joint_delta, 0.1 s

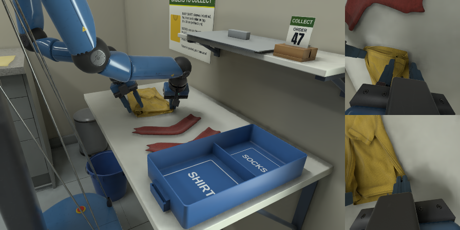R joints -10 11 71 29 -71 -69, 516 -37 847, 13 49 -86, 95 -31 -4, 3. L joints -44 -12 101 -10 -68 -64, 361 -2 857, 37 -12 -92, -87 31 -39, 42. Torso joints 806. Base. Camera 73 -860 1257, 43 79 -44, 88 -47 1

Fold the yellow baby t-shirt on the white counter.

R501501498501500498498 L498501496491514507500 B500500500
